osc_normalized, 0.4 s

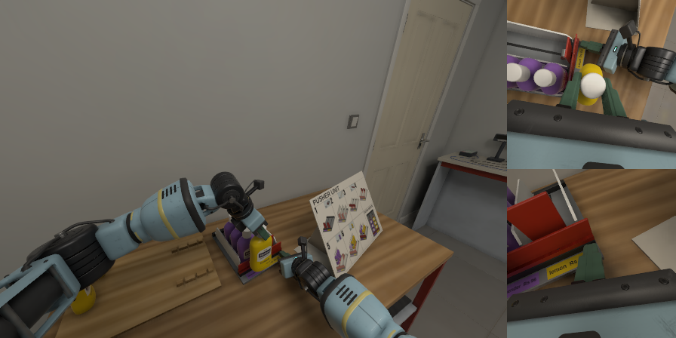R 719 50 826, 72 51 -46, 57 -82 -2, 0. L 613 116 1015, 38 -35 -86, -67 -74 0, 31. Base. Head 15 22. Camera 171 24 1411, 89 24 -38, 26 -97 0

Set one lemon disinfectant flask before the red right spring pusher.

[0.000, 0.000, 0.000, 0.000, 0.000, 0.000, 1.00, 0.401, -0.190, 0.070, 0.001, -0.011, 0.032, 0.99, 0.000, 0.000, 0.000, 0.000, 0.000]
